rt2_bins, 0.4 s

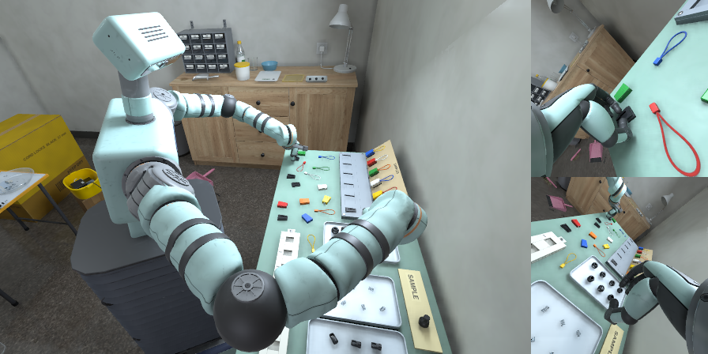R 503 -361 162, 1 0 -100, 50 87 1, 15, tips 14 20 91, 14 59 91, 5 36 62. L 576 225 4, 2 2 -100, -59 -81 -3, 5, tips 14 -26 90, 15 -50 91, 5 -37 60. Base. Camera 171 -689 688, 22 76 -62, 94 -32 -6

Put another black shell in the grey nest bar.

0 128 128 128 128 128 128 207 128 128 128 128 128 128 128 128 128 128 128 131 128 128 128 251 128 128 128 128 128 128 128 128 127 128 128 128
